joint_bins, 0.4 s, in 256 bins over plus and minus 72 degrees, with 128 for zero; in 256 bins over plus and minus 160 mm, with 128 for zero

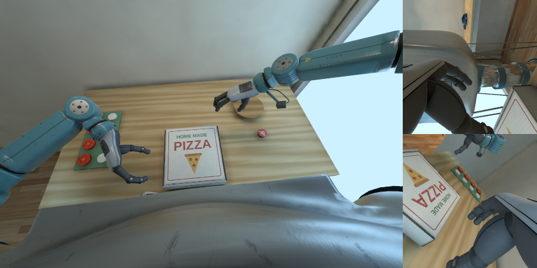R joints 107 48 -133 102 -25 24 89, 448 -155 975, 13 17 -98, 4 98 18, 79, tips 15 0 124, 21 94 125, 4 94 125. L joints 34 51 -47 110 119 -97 -143, 254 160 977, -13 -71 -69, 99 -1 -17, 80, tips 15 1 124, 21 -94 125, 4 -94 125. Torso joints 378. Base. Camera 110 -7 1415, 47 -5 -88, -11 -99 0

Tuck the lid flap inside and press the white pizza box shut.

128 129 128 128 128 128 128 212 128 128 128 128 128 128 128 128 128 128 129 128 128 128 128 128 213 128 128 128 128 128 128 128 128 128 128 128 128 128
